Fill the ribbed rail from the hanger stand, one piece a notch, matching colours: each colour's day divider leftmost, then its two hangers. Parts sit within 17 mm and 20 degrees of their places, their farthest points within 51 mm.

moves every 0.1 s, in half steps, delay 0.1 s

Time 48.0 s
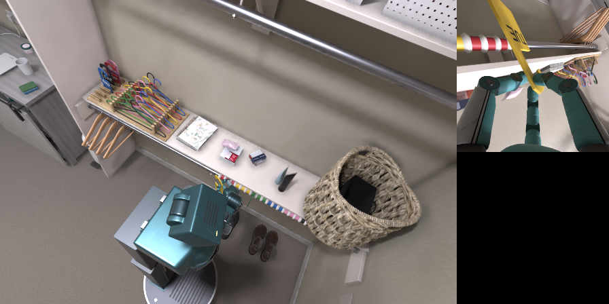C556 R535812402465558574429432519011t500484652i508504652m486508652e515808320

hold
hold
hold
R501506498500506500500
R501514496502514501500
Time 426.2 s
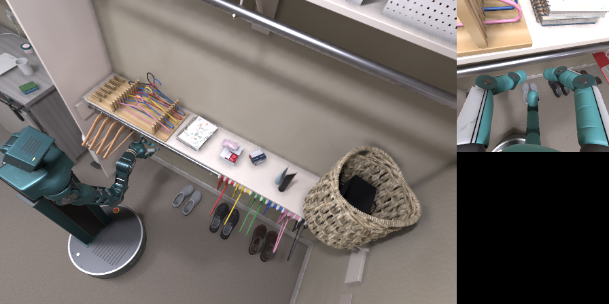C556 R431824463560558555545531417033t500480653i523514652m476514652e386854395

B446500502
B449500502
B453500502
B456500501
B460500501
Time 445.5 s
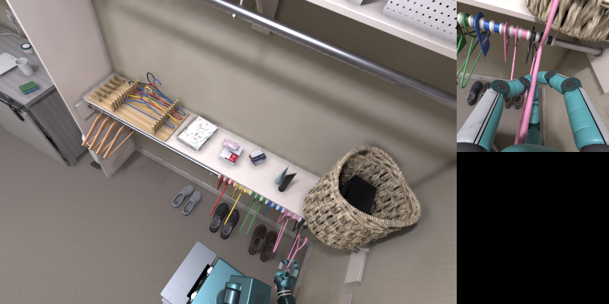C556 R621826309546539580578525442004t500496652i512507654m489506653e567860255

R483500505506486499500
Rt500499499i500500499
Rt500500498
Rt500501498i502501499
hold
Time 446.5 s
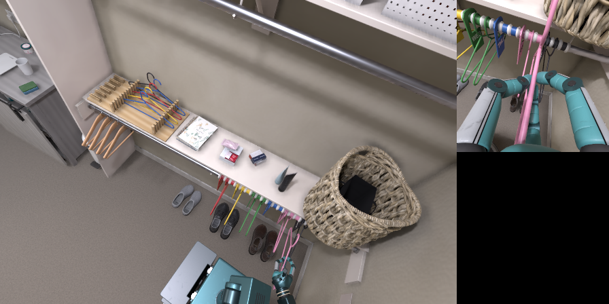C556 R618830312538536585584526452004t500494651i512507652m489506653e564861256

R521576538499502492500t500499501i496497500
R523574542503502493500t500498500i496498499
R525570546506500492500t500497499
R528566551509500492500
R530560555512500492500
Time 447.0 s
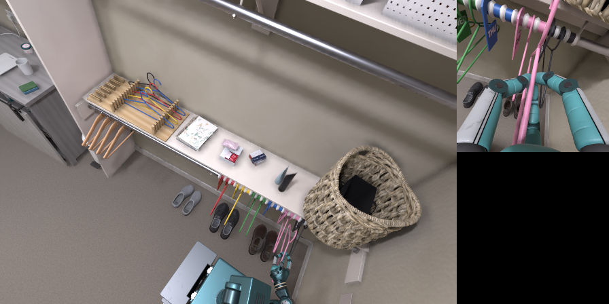C556 R624849322541532586585522452004t500492653i509505653m489506653e556862258

R533554558512500492500t500504499i504502500
R535544559511502493500t500507498
R538536561509502492500t500509497
R537530563509500492500t500508497i504502500
R536524560506500492500t500505498
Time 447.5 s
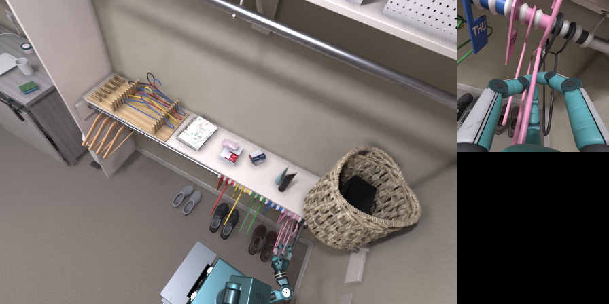C556 R632862338543521588586520453003t500495651i511507653m489506653e559861262

R535514556502500494500t500500499i501500500
R534508550t500497501i498499500
R529504547500500497500t500497501i496497500
R524508540500500497500t500495501
R521516532t500495501i495497499
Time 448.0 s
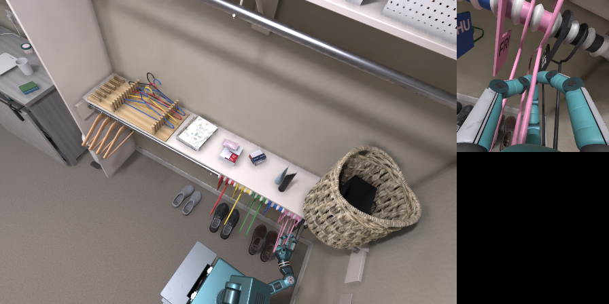C556 R641866352543516589587517454005t500495651i512507653m489506653e570858268

R515522523t500495500i497498499
R510526513t500498500i499500500
R505524507t500502500i502501500
R500522500t500507499
R500516497t500507499i503502500
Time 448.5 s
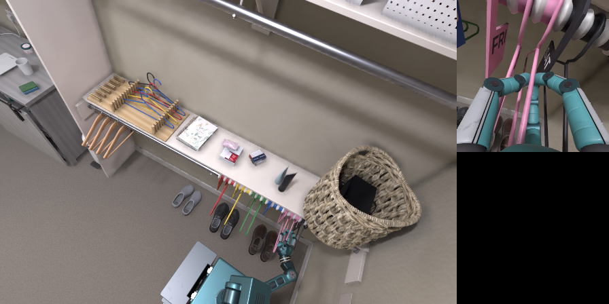C556 R645872358544516589587517454005t500490652i509505652m489506653e575855272

Rt500507499i503502501
R500502500t500506499i503502501
Rt500503499
Rt500500499i499500500
Rt500496499i504502499m496502499
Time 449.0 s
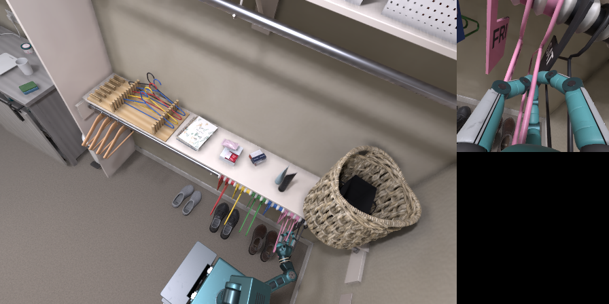C556 R645874357544516589587517454004t500497652i513507653m489506653e576855272

Rt500495499
Rt500495499
Rt500495499i505503500m496502499
Rt500493500i506504501m495503500
Rt500491502i506503501m495503501
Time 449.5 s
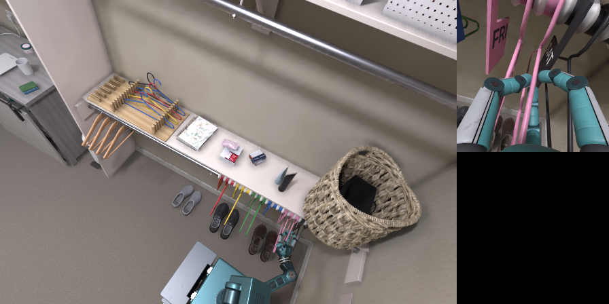C556 R645874358544516589587516454014t500490650i517510652m485509651e576855272

Rt500492502m493504501
Ri503502500m494503501
hold
hold
hold
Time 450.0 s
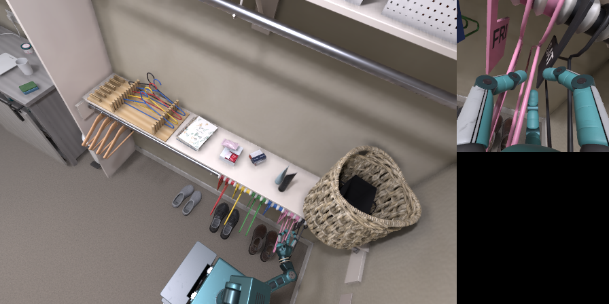C556 R645874357544516589587517454032t500481652i523513653m477513652e576855272

hold
R496498486
R488496470
R481494457
R473490447
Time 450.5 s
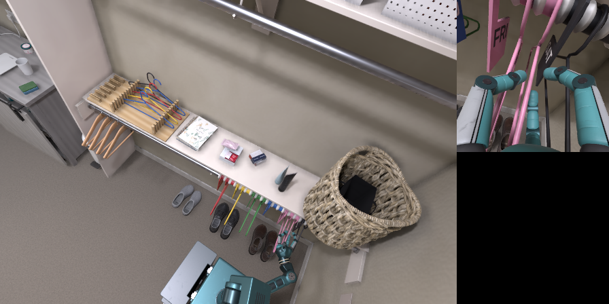C556 R644874355544516588587517454033t500481652i524514653m477514652e574856270

R466482434
R461472425
R464460427496502502500
R470448442493506505500
R483430473488514511500
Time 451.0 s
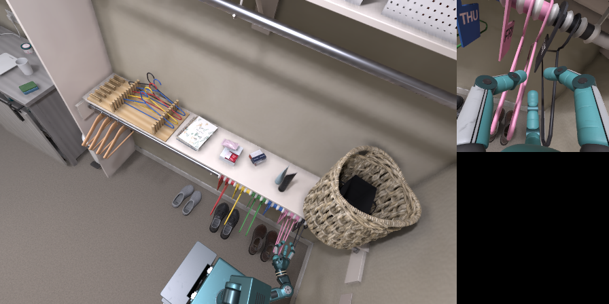C556 R635868338544517588587516453033t500481652i524514653m477514652e561861262

R496414502485520519500
R502400514485524522500
R500400513487526520500
R497402507488526521500
R492402507488528521500
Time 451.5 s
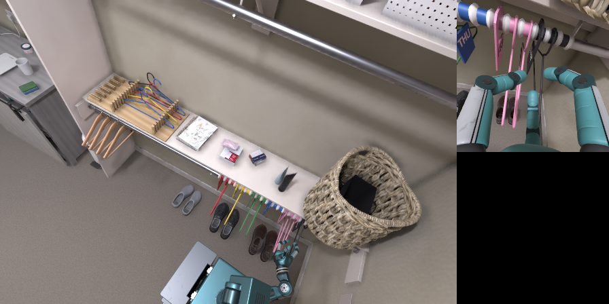C556 R634847336555535576574521437033t500480652i524514653m476514652e560861263

R491406505491528521500
R489410507492530519500
R491418508495530519500
R491428511497528516500
R495448509498520512500
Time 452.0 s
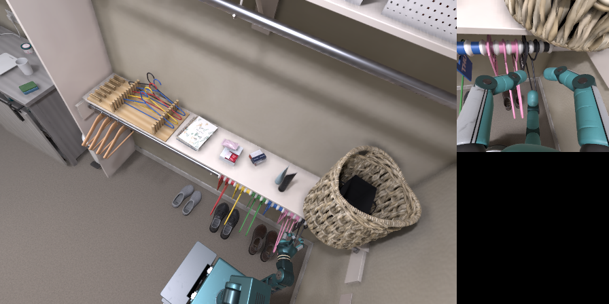C556 R632823337564551557551526418033t500480652i524514653m476514652e574855274

R495466506499514507500
R499482502
R500494500500502503500
hold
R500500500500500500500
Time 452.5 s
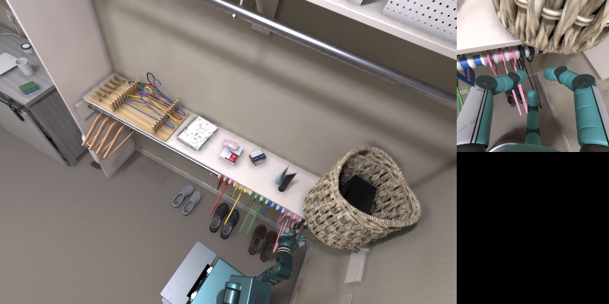C556 R631815338567556549540529413033t500480652i524514653m476514652e580850282

hold
hold
hold
B498500500
B494500500
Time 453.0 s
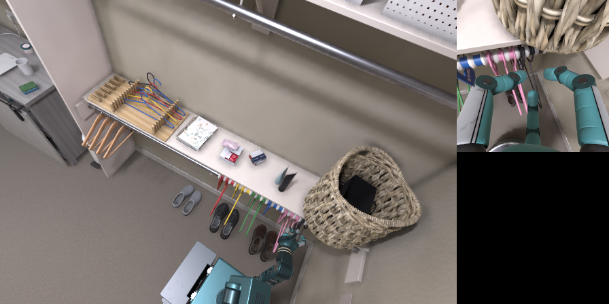C556 R631815338567556549540529413033t500480652i524514653m476514652e580850282

B489500501
B484500501
R496500502 B480500501
B475500501
B471500501
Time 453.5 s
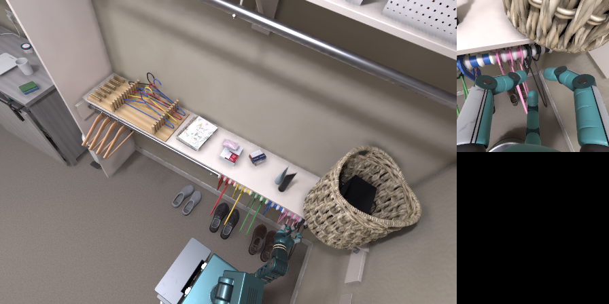C556 R625815342567556549540529413033t500480652i524514653m476514652e575850285

B467500502
B463500502
B458500502
B454500502
B451500503
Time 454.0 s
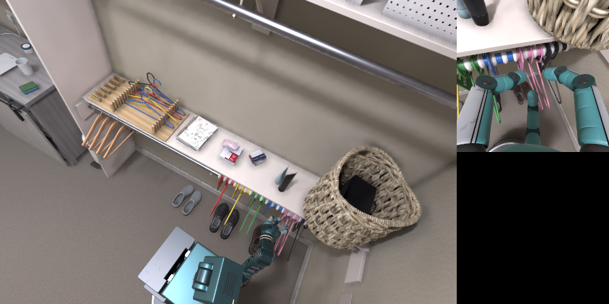C556 R609815353566556550541529413033t500480652i524514653m476514652e560850295

B448500503
B444500503
B440500503
B437500504
B435500504
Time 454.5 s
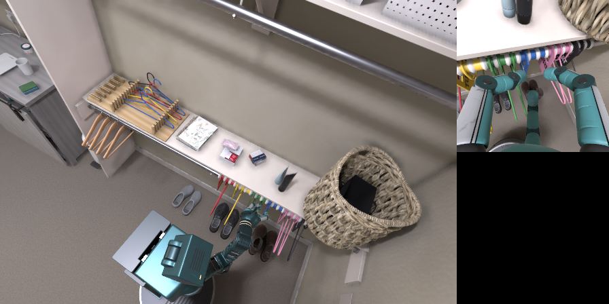C556 R584815369566556550542529414033t500480652i524514653m476514652e536850311

B432500504
B430500503
B428500503
B426499504
B424499504
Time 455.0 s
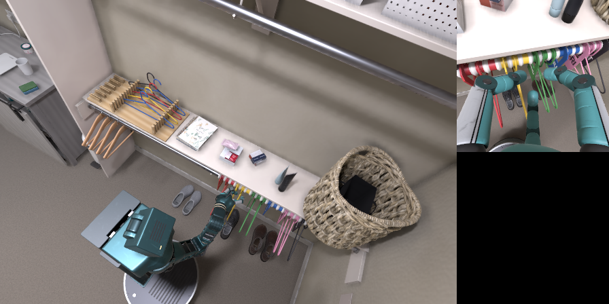C556 R556815387565556551543529414033t500480652i524514653m476514652e506850330

B423500503
B422500501
B421500504
B420499505
B420499504
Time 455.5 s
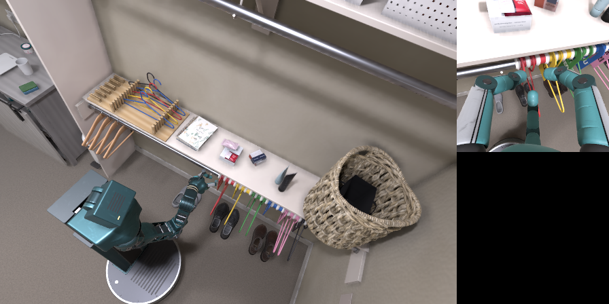C556 R517815412565556552544529415033t500480652i524514653m476514652e472850351

B421500503
B421500502
B422500503
B421500504
B423500504
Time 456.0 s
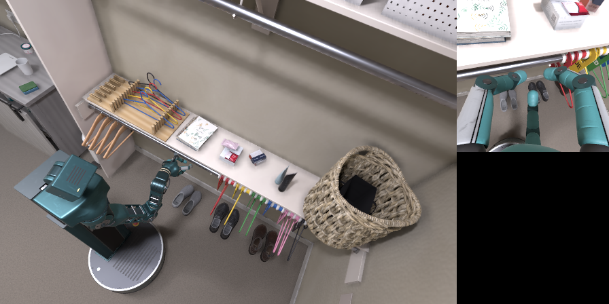C556 R484815432564556553545529415033t500480652i524514653m476514652e436850373

B424499505
B427499504
B428500502
B430500501
B432500503
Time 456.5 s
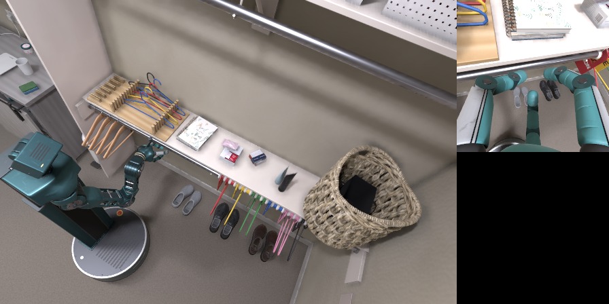C556 R449815452563556554546529416033t500480652i524514653m476514652e402850393

B435500504
B438500503
B441500503
B444500503
B448500503
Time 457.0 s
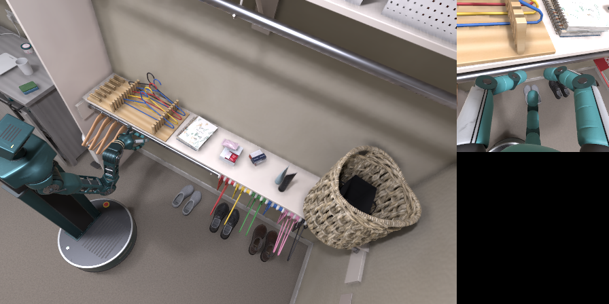C556 R417815471563556554547529416033t500480652i524514653m476514652e373850409

B451500503
B455500503
B459500502
B463500502
B467500502
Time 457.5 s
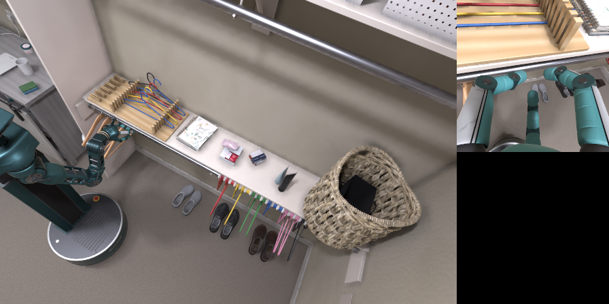C556 R395815483562556555548528417033t500480652i524514653m476514652e351850422

B471500502
B476500501
B480500501
B485500500
B490500500
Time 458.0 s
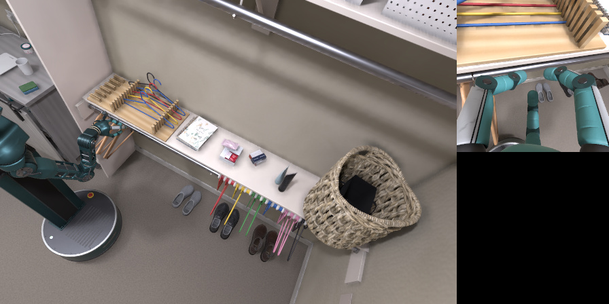C556 R383815490562556555548528417033t500480652i524514653m476514652e338850429

B494500500
hold
hold
hold
R505484507499506504500
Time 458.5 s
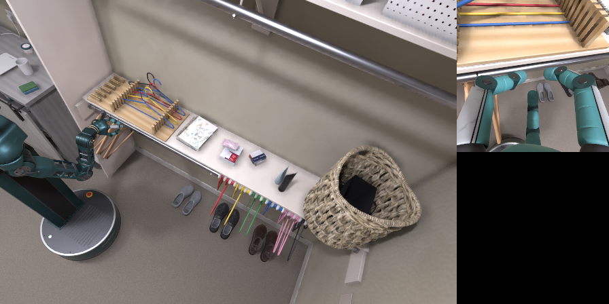C556 R381815491562556555548529417033t500480652i524514653m476514652e336850430

R509466515498512509500
R514444527497518513500
R518432535497524516500
R521424545498530519500
R520428552498532522500
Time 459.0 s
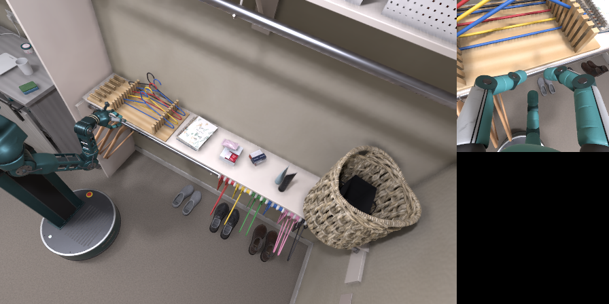C556 R385804496563563545532531411033t500480652i524514653m476514652e343839442

R517436562498532522500
R516446569497532520500
R515456577497534520500
R517464581496536517500
R515472584496536515500
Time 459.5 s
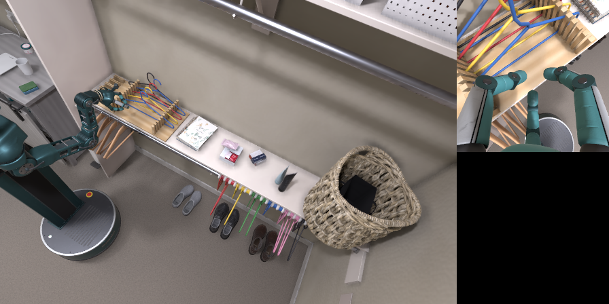C556 R389790513559577524498531405033t500480652i524514653m476514652e343816464

R514478585494534513500
R513490580495532509500
R516502567496528505500
R517518539499516502500
R520528513
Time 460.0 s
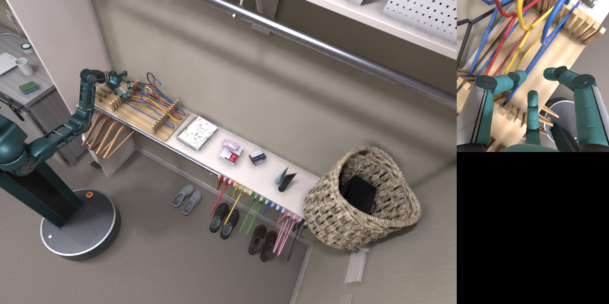C556 R392786530556583505470525408033t500480652i524514653m476514652e337795476

R516524500
hold
hold
hold
hold
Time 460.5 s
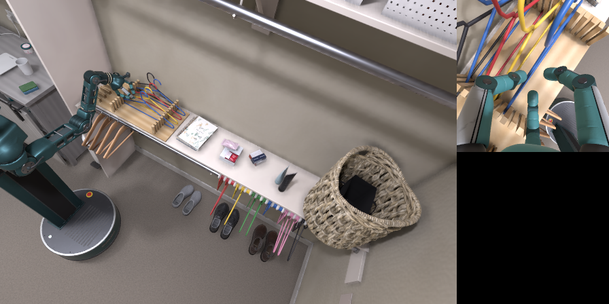C556 R395790532556583504468525409033t500480652i524514653m476514652e337796476

hold
R507512498
R514526496
R519540495501500498500
R522546495
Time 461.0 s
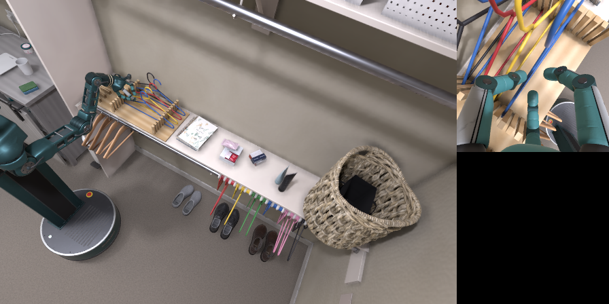C556 R396793532556583504468526409033t500480652i524514653m476514652e338798475

R522544495
R521536496
R518528499
R516524503
R513520503
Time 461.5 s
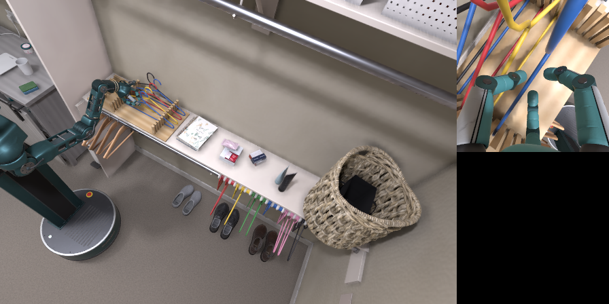C556 R402803531556583504468526409033t500480652i524514653m476514652e339805472

R513516503
R509510502
hold
hold
hold
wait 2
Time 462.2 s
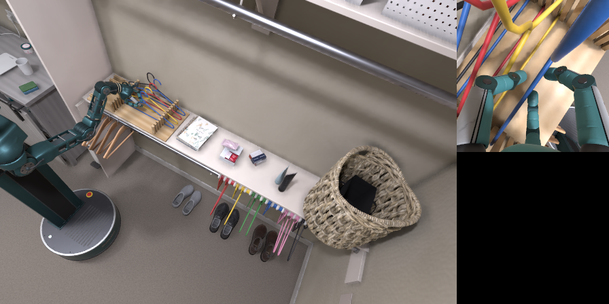C556 R404806532556583504468526409033t500480652i524514653m476514652e340806471

R498498499
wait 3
R500500500t500505501i496498501m504498501
hold
Rt500506501i496498501m504498501
Rt500508499i496498501m504498501
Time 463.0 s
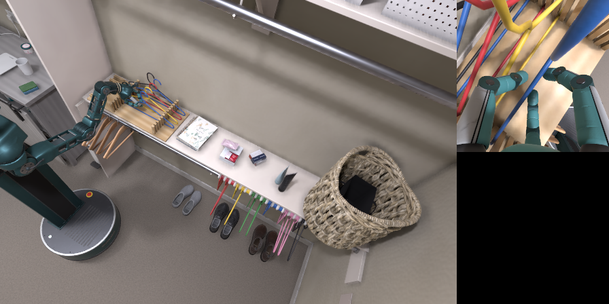C556 R404806532556583504468526409027t500484653i522512654m479512653e340806471

Rt500508498i495497500m504498500
Ri495497500m505497500
Ri494496499m506497499
Ri494497499m506497499
Rm505497499
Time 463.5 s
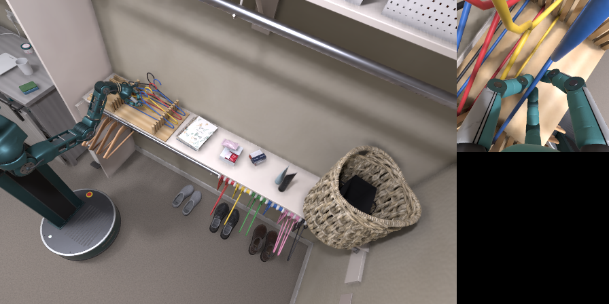C556 R404806532556583504468526409012t500493652i515509654m485509654e340806471

hold
Ri499499499
hold
R500498500
R500486500
R500472500
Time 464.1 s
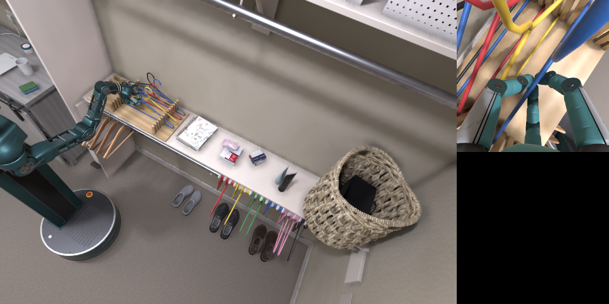C556 R404805532556583504468526409004t500493651i510506652m490506653e340806471

R497456500500500497500
R494446501
R490434502500500497500
R486424504498500496500i500500501
R480418502497502495500i499500501
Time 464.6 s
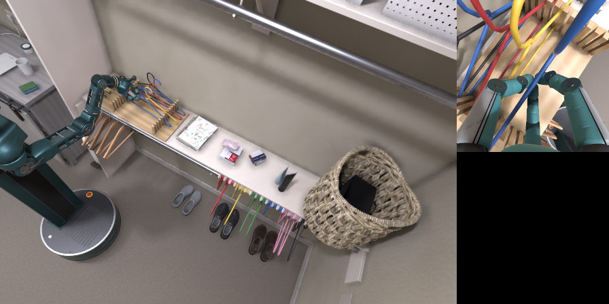C556 R403792532558582504469527409004t500493651i511506652m490506653e341798473

R477416497495502493500
R470416489495502493500
R465414482494502495500t500501500i499499499
R462414477492502494500i500500499
R460416470492502494500i502501499
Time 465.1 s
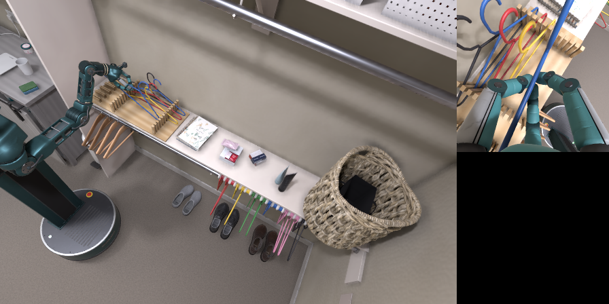C556 R396771530562579499468524408004t500493652i510506653m490506653e337784478

R457424461493502492500i503502500
R458432456493502492500t500501499i503501499
R464448461492502494500i501500500
R477462471495502496500i499499500
R488482486t500499500i498499500
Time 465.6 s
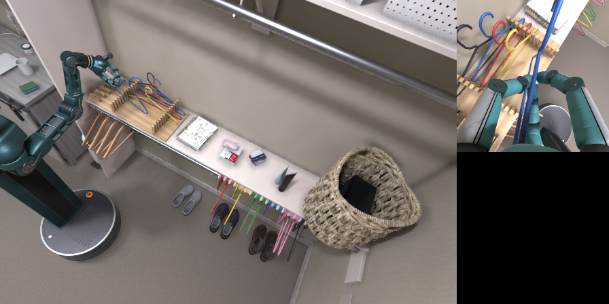C556 R386754520567574494469520407005t500494651i513507652m490506653e331774480

R497494495i497498500
Rt500499501
R500500500498500499500t500499501i499499500
Rt500500501
hold
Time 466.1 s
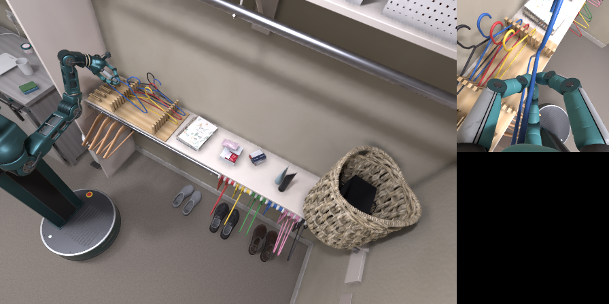C556 R385752519567574493469520407005t500492652i510506653m490506653e330773481

Rt500502500
Rt500503499
R500500497
R493500487500504500500t500502498
R484500469500508500500t500501497i500500499
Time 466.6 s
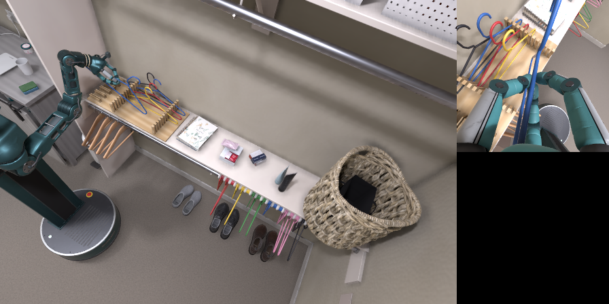C556 R385752519567574493468520407004t500494652i511506653m490506653e330773481

R469498447500512500500
R461500427500516500500t500500498
R474516420500518497500
R500534423498516493500t500500501i499500500
R532554431495510491500t500503501
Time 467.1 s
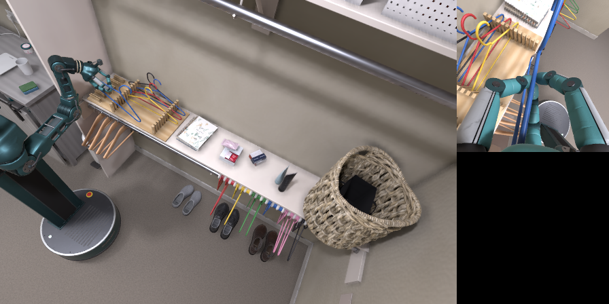C556 R379754503567573485458521412004t500494650i511506652m490506653e328779482

R553566437495506491500t500506500
R562572439496504489500i499500501
R560572438496502489500t500502501
R557570435496498489500t500499500i498499500
R557570433498494490500t500496501i497498499
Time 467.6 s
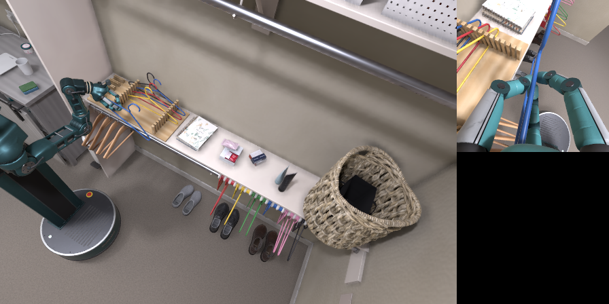C556 R392771487573565481457522412003t500496652i511507654m489506653e337800475

R554568430500492490500t500495500i496498498
R553566427501488493500t500496499
R551564423501484496500t500497498i499500498
R548560418503482497500t500500498
R540556412504478498500t500503498i502501500
